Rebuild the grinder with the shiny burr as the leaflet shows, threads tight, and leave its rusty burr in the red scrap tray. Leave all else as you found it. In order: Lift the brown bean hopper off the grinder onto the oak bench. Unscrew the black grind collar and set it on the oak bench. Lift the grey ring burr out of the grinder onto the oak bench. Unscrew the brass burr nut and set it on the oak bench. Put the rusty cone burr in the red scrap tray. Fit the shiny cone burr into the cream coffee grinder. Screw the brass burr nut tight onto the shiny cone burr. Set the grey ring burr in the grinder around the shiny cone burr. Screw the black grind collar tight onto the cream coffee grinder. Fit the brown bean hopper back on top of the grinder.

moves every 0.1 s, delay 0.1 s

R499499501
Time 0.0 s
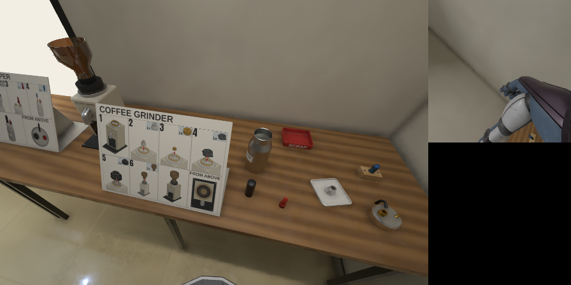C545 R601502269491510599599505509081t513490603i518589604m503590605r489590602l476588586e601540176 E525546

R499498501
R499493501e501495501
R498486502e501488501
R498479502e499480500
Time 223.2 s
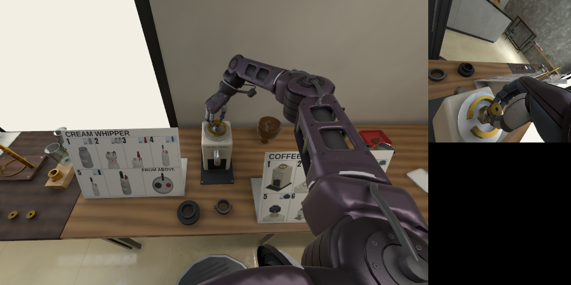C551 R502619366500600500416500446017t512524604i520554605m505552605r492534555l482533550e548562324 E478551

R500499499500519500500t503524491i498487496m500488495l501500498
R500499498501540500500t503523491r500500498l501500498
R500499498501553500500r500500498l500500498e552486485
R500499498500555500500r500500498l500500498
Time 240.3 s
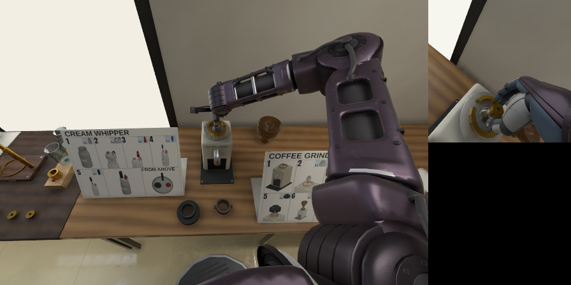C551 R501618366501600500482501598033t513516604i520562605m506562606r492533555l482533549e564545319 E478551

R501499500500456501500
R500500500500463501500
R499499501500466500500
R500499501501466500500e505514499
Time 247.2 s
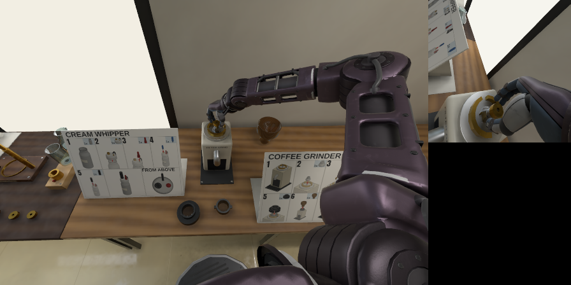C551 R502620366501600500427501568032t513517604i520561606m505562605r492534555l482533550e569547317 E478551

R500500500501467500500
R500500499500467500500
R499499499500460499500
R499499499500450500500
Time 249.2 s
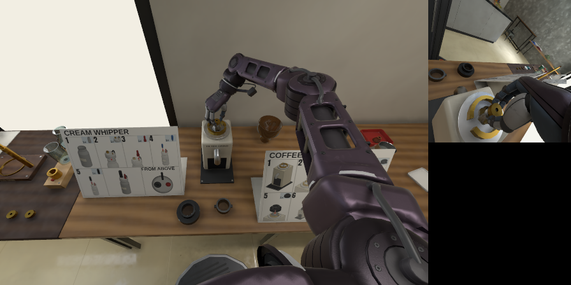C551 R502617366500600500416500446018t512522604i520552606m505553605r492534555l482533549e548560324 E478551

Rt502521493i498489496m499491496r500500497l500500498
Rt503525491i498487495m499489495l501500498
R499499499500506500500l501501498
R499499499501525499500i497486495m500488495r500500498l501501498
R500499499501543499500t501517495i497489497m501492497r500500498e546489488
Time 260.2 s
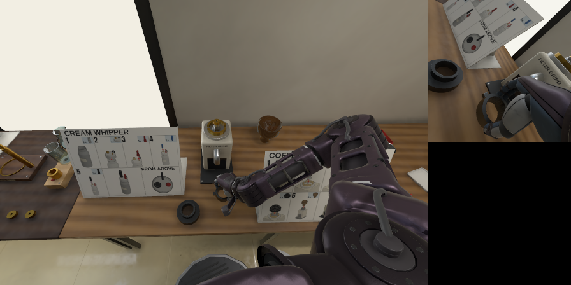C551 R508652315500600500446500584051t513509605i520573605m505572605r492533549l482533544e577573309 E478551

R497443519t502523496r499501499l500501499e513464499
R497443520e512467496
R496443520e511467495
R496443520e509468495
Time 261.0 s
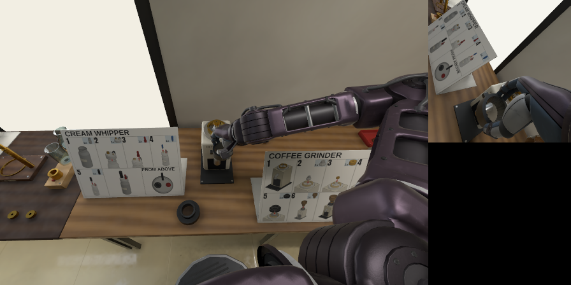C551 R505612332500600500445500584051t513509605i520573605m505572605r491535547l482535543e584551307 E478551

R493486549e486488510
R492495555e481491513
R492499555e478494514
R493504549e480501513
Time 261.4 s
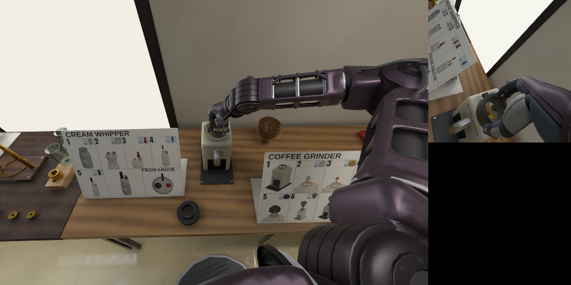C551 R503607354500600499445501584051t513509605i520573605m505572605r491535547l482535543e577545312 E478551

R495505538e482501512
R497507524e487502508
R498508511
hold
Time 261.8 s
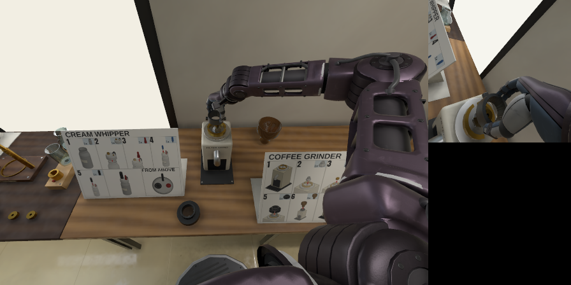C551 R501609366500600499445501584051t513509605i520573605m505572605r491535547l482535543e572546315 E478551

hold
R500500498501500500500
hold
hold
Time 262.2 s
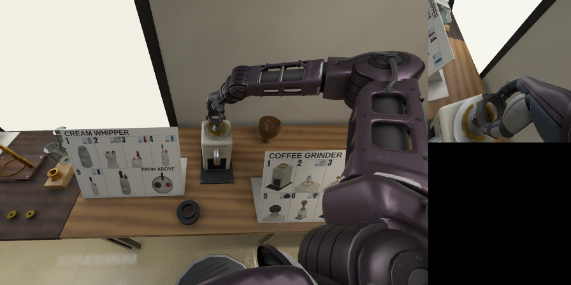C551 R501610366500600500445500584051t513509605i520573605m505572605r491535547l482535543e571546315 E478551

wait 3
R500498498
Rt500523496i500488500r500501499
hold
hold
R500500498
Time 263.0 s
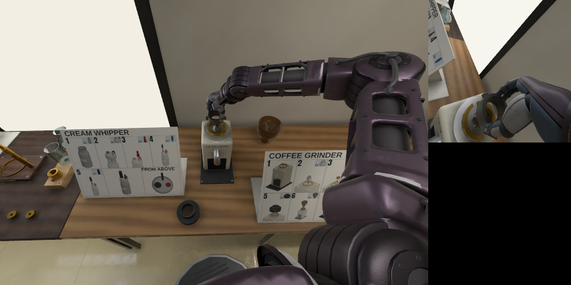C551 R501610366500600500445500584051t512509605i521572606m505572605r492535547l482535543e571546315 E478551

R500503498
R501509498500499500500
R501513499500498500500
R501517499
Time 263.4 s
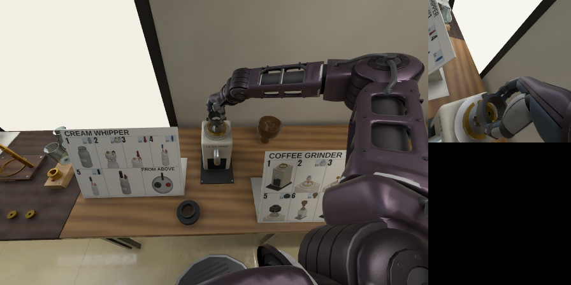C551 R502612366500600500445500583051t512509605i521572606m505572605r492536547l482535543e571548315 E478551

R500517499t502523496r500501500
R500515498
R499511499
R499509498
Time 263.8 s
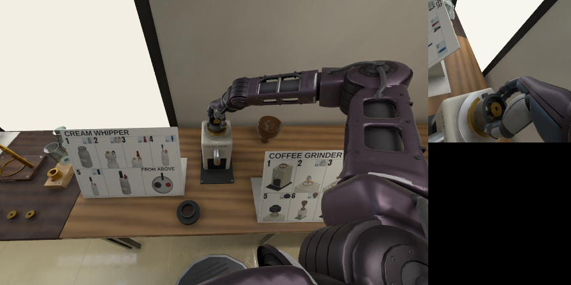C551 R502619366500600500444500583051t512509605i521572606m505572605r492536547l482535543e570551316 E478551

R499507499
R500505499t503524496i498489499
hold
R499500498
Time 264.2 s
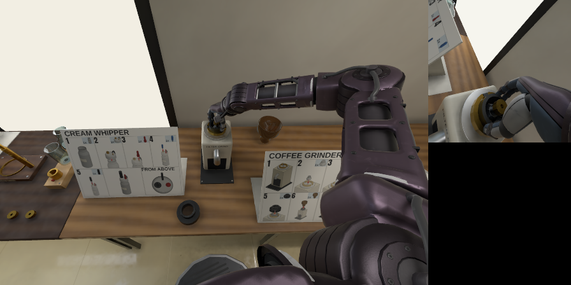C551 R502622366500600500444500583051t513508605i521572606m505572605r492536547l482535543e570553316 E478551

hold
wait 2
Rt501512499i500494500m500494499
Rt499500500i500499500m500499500
Rt500498500i500502500m500502500
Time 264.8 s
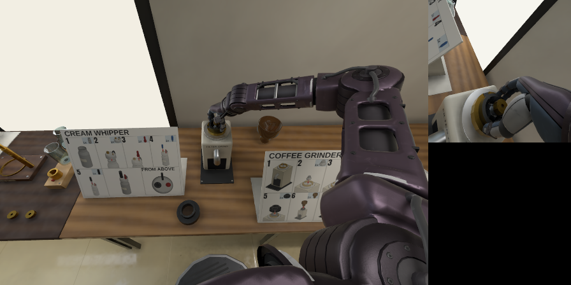C551 R502622366500600500444500583052t514508605i520573605m505572605r492536547l482535543e570553316 E478551

Rt500496500i500504500m500504500
Rt500489500i500511500m500511500r500500501l500500501
Rt500487500i500511500m500515500r500497503l500498504
Rt499492499i500505499m500514499r500499504l500499503
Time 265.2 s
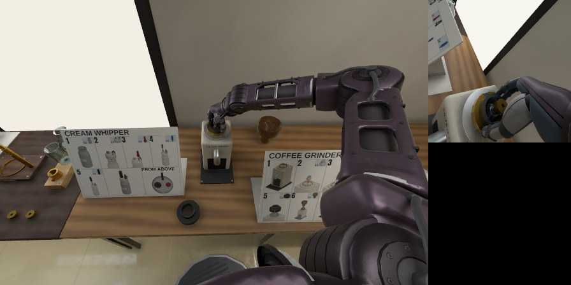C551 R502622366500600500444500583068t513499605i520581606m505579605r492536547l482535544e570553316 E478551

Rm500504500r500498504l501498504
Rt499501500m500497500r500499505l501499503
Ri500501500
R499497499r500500503
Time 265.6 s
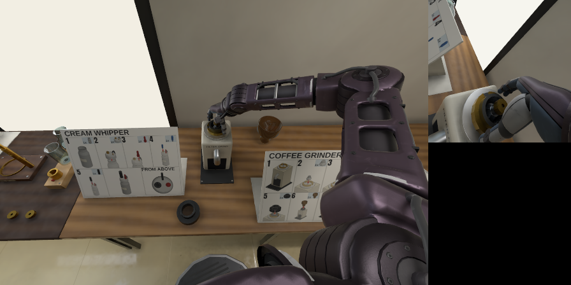C551 R502622366500600500444500583077t513495604i520583605m505585605r492533553l482533548e570553316 E478551

R499494499l500500501
R500489499l500500501
R500483498
R498481494500498500500e504487497
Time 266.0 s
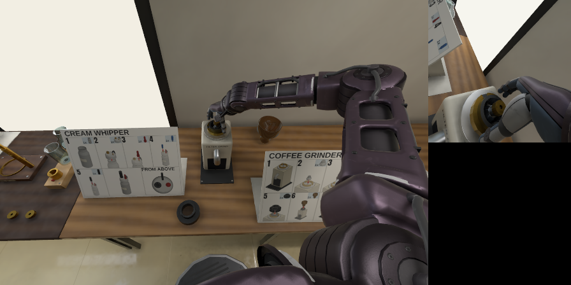C551 R502620366500600500444500583077t512495605i520584605m505584605r492534555l482533549e570552316 E478551

R494483488500496500500e502488498
R489492477500492499500
R485502467500487499500
R482511459500484500500
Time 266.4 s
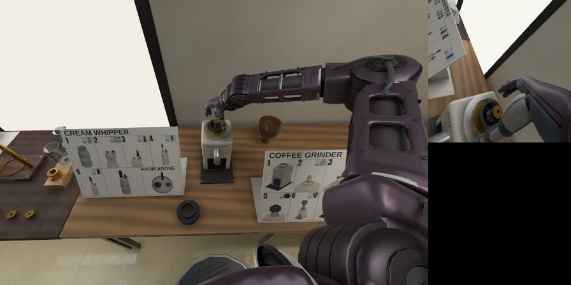C551 R499614360500600500438500578077t512495605i520584605m505584605r492534555l482533550e572548315 E478551

R479516453500482500500
R478517451500482500500
R477519450500481500500
R478520452499481500500
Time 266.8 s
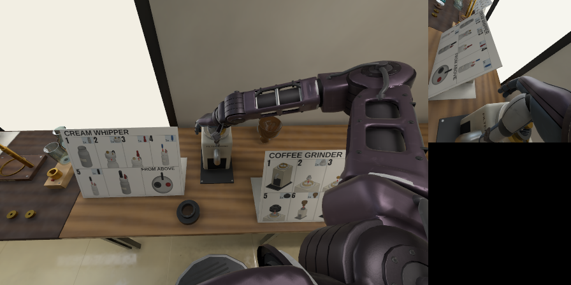C551 R492620345501600501423500563077t512495605i520584605m505584605r492534555l482533550e571551316 E478551

R479523455499481500500
R481528457500481500500e483517507
R482533460500482500500e482520507
R483537462500482500500e480524506
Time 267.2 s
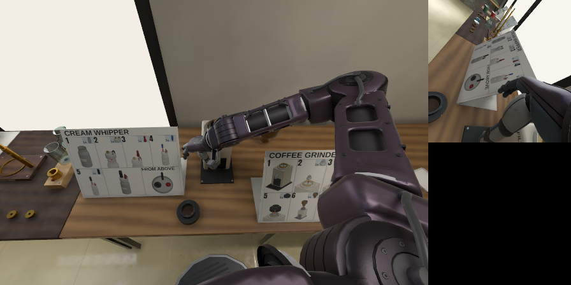C551 R483631325501600501407500538077t512495605i520584605m505584605r492534555l482533550e564559319 E478551

R483539463499481500500
R484540465500481500500
R485540466500482500500
R487538470500485501500
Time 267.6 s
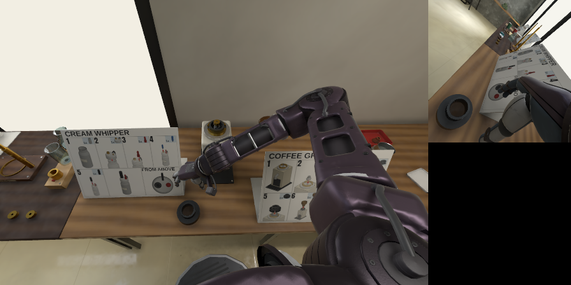C551 R478645312501600500401501516077t512495605i520584605m505584605r492534555l482533550e557568320 E478551

R489535476500488501500
R493527484500492500500
R497518491500496500500
R499510496500498500500
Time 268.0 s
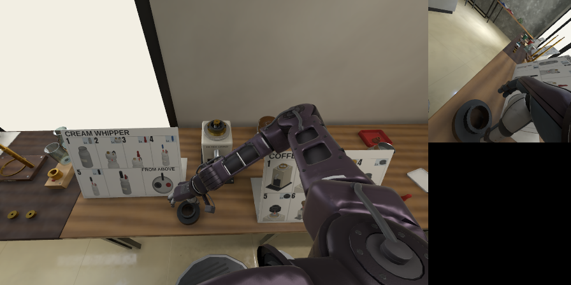C551 R473660302500600500400500498077t512495605i520584605m505584605r492534555l482533550e549579319 E478551

hold
hold
hold
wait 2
R499500500
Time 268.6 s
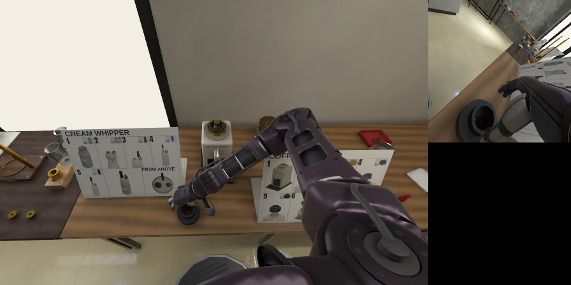C551 R473662302500600500400500497077t512495605i520584605m505584605r492534555l482533550e549580319 E478551

hold
R499500500
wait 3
R500503499
R501507500
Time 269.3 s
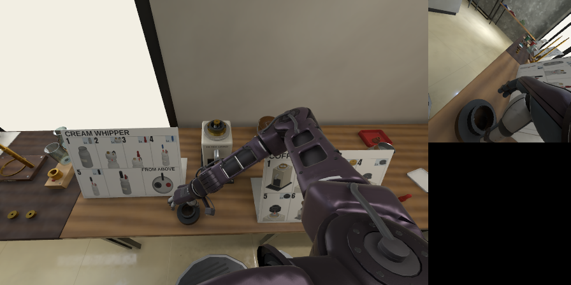C551 R473662302500600500400500497077t512495605i520584605m505584605r492534555l482533550e549580319 E478551

R501514500
R501520500
R501522500
R501519500
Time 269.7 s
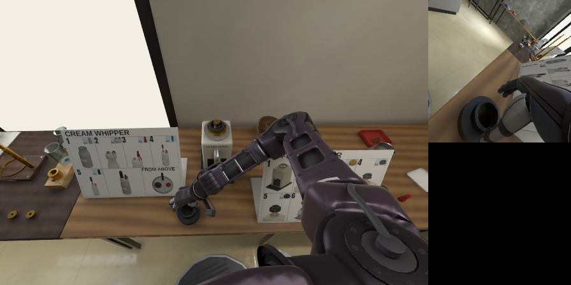C551 R474667302500600500400500497077t512495605i520584605m505584605r492534555l482533550e548583318 E478551

R500512500
R500507499
hold
hold
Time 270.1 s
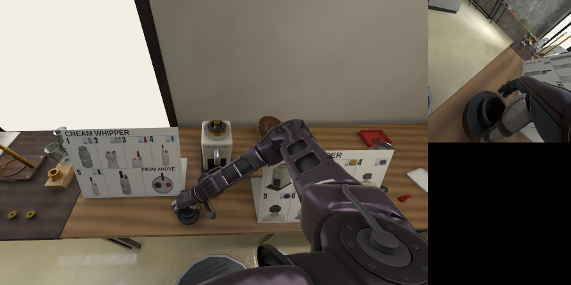C551 R474673303500600500400500497077t512495605i520584605m505584605r492534555l482533550e548587317 E478551

hold
Rt500505500i500495500m500495500
hold
Ri500495500m500495500
Rt500504500i500495500m500495500
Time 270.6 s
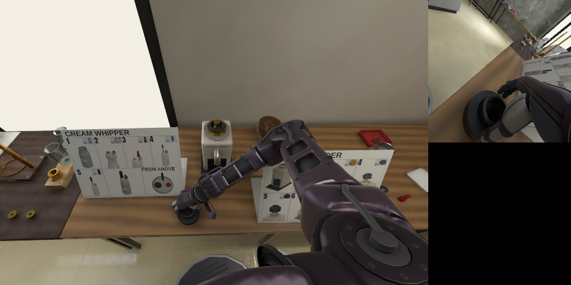C551 R474673303500600500400500497069t513499605i520580605m505580605r492534555l482533550e548587317 E478551

Rt500504500i500495500m500495500
Rt500504500i500495500m500495500
Rt500504500i500495500m500495500
Rt500504500i500495500m500495500
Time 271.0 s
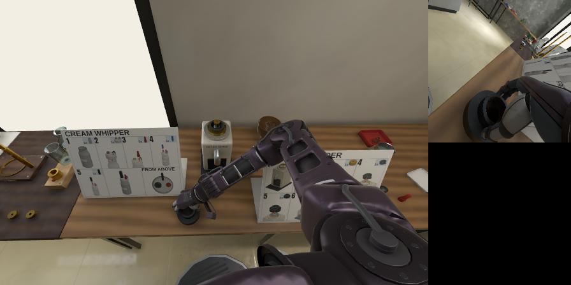C551 R474673303500600500400500497059t513503605i520574605m505575605r492534555l482533550e548587317 E478551

Rt500504500i500495500m500495500
Rt500499500i499500500m500498500
Rt500510500i499496500m500496499r500500499
Rt501521498i499491499m500492498r500500498l500500498
Rt502530495i499486498m500488497r500500497l501500498
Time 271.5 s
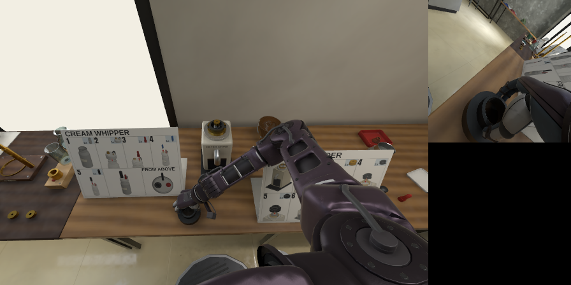C551 R474673303500600500400500497054t512504605i520571605m505570605r492534555l482533550e548587317 E478551

Rt502528496
Rt502529495i499484498m500486497r500500498l501500498
Rt502528495r500500498e507507496
Rr500500498l500500498e512513491
Re515517487
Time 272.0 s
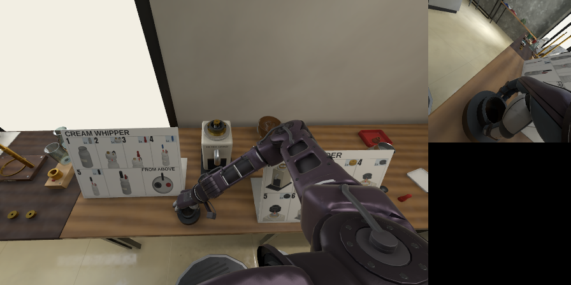C551 R474673303500600500400500497051t513507605i520570605m505570605r492534552l483533547e549588316 E478551

Rr500500498l500500498e514518486
Re513518485
R499497500
R499493500r500501498l500501499
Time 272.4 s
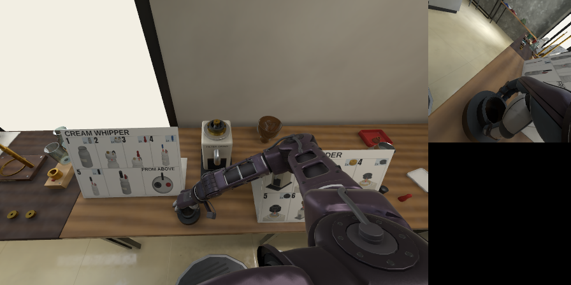C551 R474673303500600500400500497050t513507605i520570605m505570605r492533549l482533545e555595310 E478551

R500486501
R501478502500499500500
R503469507500498500500
R505463513500496500500r499501499l500501499
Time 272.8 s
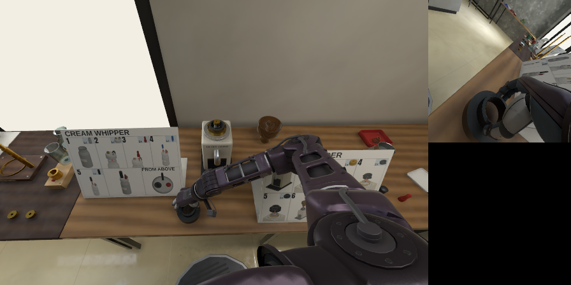C551 R475666304500600500400500496050t513507605i520570605m505570605r492534548l482534544e557591312 E478551

R508458520500494500500
R510455525500492500500
R511453527500492500500e510453512
R511453527500492499500e511459507
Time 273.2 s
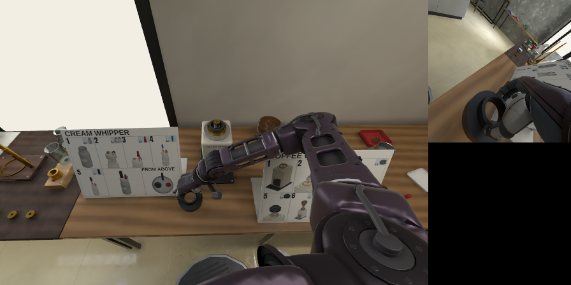C551 R478650312500600500401500487050t513507605i520570605m505570605r491535547l482535543e560573318 E478551

R511453527500492499500
R511453527500491500500
R511453527500491500500
R511453527500491500500
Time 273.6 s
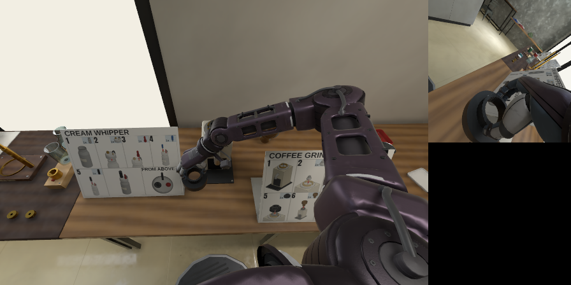C551 R483631323500600501403500476050t513507605i520570605m505570605r491535547l482535543e566561318 E478551

R511453527499492500500
R511454527499492500500
R512457528500492499500e498483502
R512461530501491499500
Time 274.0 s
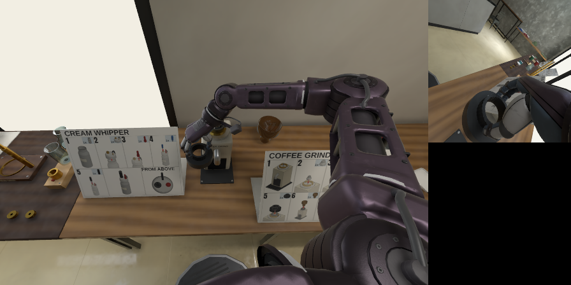C551 R487614333500600500406500466050t513507605i520570605m505570605r491535547l482535543e567557318 E478551

R514471535500492500500
R516481540500492500500
R519491545500492500500
R519498546500492499500
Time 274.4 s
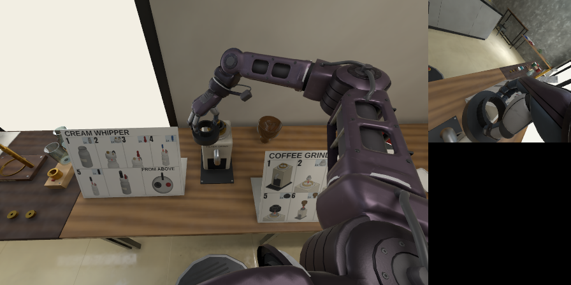C551 R494602349500600500411500454050t513507605i520570605m505570605r491535547l482535543e562554320 E478551

R517504540500493499500
R513508531501495499500
R508507519501497499500
R504506510e484485503
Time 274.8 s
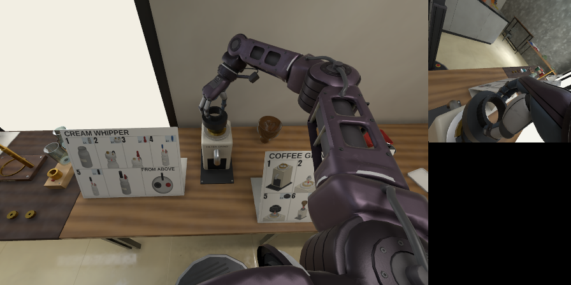C551 R501604364500600499415499447050t513507605i520570605m505570605r491535547l482535543e551552323 E478551

R501503503501499499500e492491501
Re498496500
hold
hold
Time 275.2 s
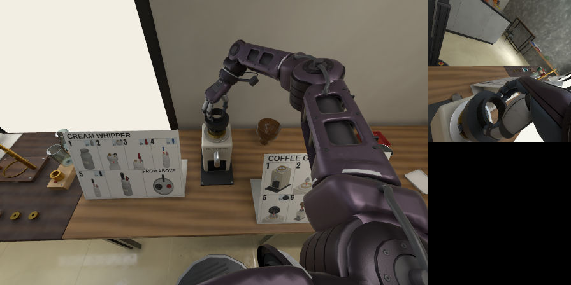C551 R502609366500600500416500446050t513507605i520570605m505570605r491535547l482535543e549553324 E478551

hold
hold
R500499498
R499499497
hold
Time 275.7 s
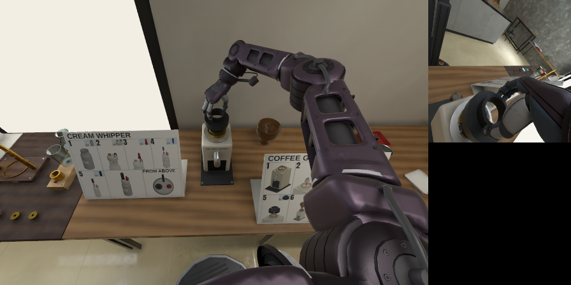C551 R501608366501600500416500446050t513507605i520570605m505570605r491535547l482535543e549553324 E478551

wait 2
R500501498t501531493i498483498m500485497r500501500
R500503498t502534493i498482498m500484497
R500508499t502534492
R500513499m500483496
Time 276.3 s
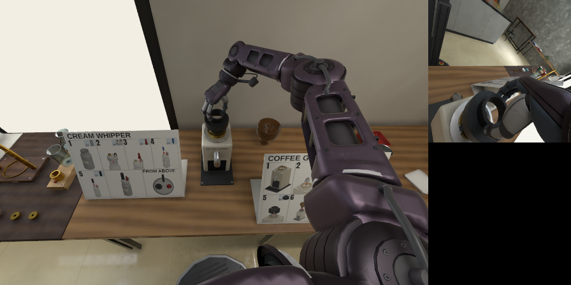C551 R501609366500600500416500446050t512507605i520570605m505570605r491536547l482535543e549554324 E478551

R499516499
R499517498
R500514498
R500510499
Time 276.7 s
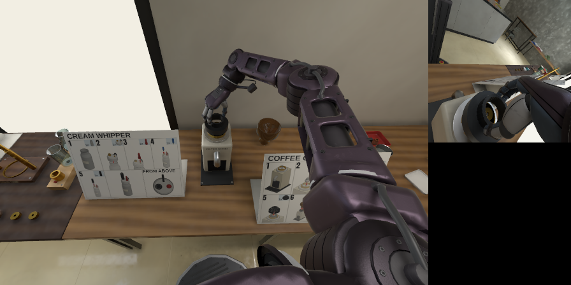C551 R501615366500600500416500446050t512507605i520570605m505570605r491536547l482535543e548557324 E478551

R500506499
R499503499501504500500
R499501499501522500500
R500501499500541500500e544488489
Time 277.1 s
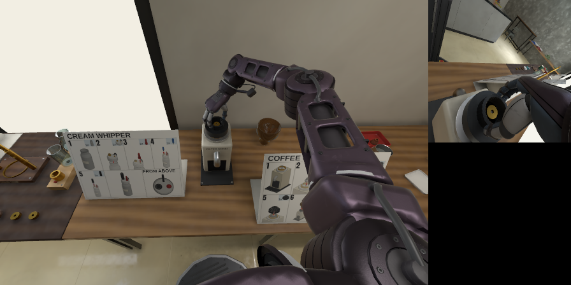C551 R502618366500600500414501450050t512507605i520570605m505569605r491536547l482535543e551558323 E478551

R500501499500553500500
R500501500500556500500
R500501500501551501500e524471489
R499501499501544501500
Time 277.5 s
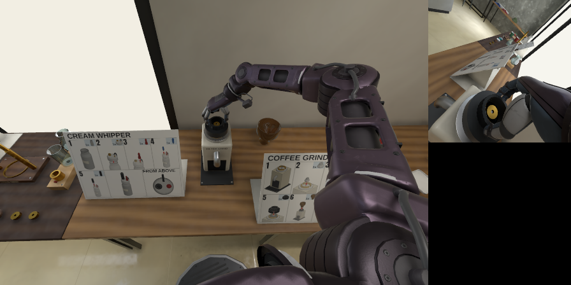C551 R501618367501600500400501508050t511507605i520570605m505570605r491536547l482535543e564553319 E478551

R499501499500538500500
R500501499499531500500e483462500
R500501499499525500500t505535492
R500501498500522500500e498494500
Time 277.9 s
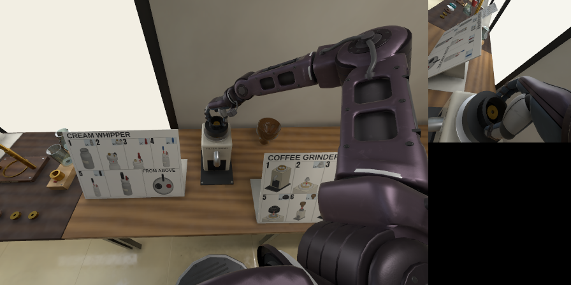C551 R502618367500600500420500560050t511507604i520569606m505570605r491536547l482535543e562535318 E478551

R500501498500522500500
R500501499500523500500e512519500
R500502499500532499500t506534492i498482497e512531501
R500501499500545499500e505536503
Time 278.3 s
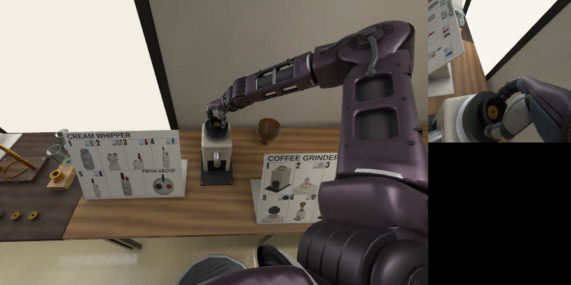C551 R502619366500600500439500579050t511507604i520570606m505570605r491536547l482535543e564538318 E478551

R501501499500554500500
R500501499500557500500t506534492e472511512
R500501498500557500500e459498514
R499502498500557499500e448486513
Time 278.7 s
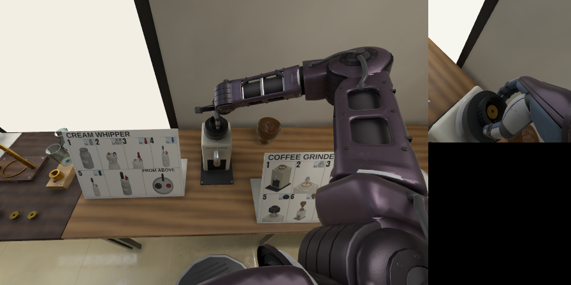C551 R502618367500600500500500600050t513507604i520570605m505569605r491536547l482535543e560547320 E478551

R500502498500557499500e439478509
R500502498499557499500e435477504
R500502498499557499500e438485500
R500502498499556499500e441493497
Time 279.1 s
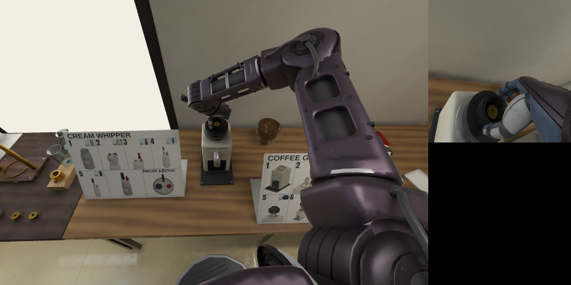C551 R502618366499600500570500572050t513507604i520570605m505569605r491536547l482535543e539540324 E478551

R500501498500540499500e458498496
R499501499500519500500
hold
R500501499499501500500
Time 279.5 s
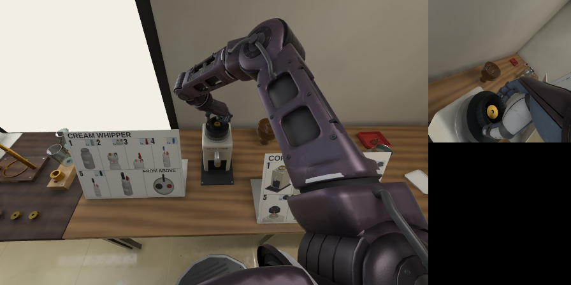C551 R503618366500600501597500525050t513506604i520569605m505569605r491536547l482535543e523538323 E478551

hold
hold
R499501499499499500500t502522498i499490499m500491499
R499501499499497500500t500504500i500498500m500498500
